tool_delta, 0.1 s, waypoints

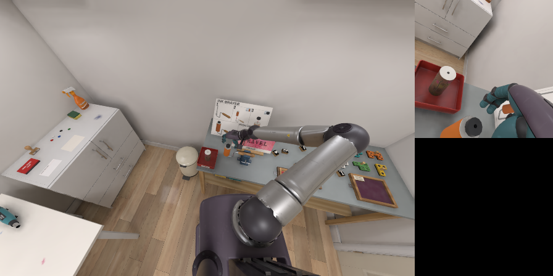R 148 781 511, 0 100 3, -81 -2 59, 67, tips 15 6 124, 24 89 126, 6 87 126, -10 41 59, -22 40 55. Camera 961, 0 81 58, 100 0 0

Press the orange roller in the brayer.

R499484480495491495506t500497499i500502500m500502500r500499504l500500500
